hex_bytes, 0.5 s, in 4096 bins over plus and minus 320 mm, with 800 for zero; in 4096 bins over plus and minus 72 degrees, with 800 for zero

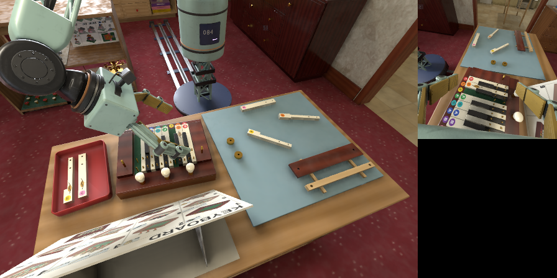R -86 442 387, 63 73 26, 38 1 -93, 167. Camera 1332, 2 78 62, 100 -2 0

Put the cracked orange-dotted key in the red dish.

7FA80786777A85887E0D6
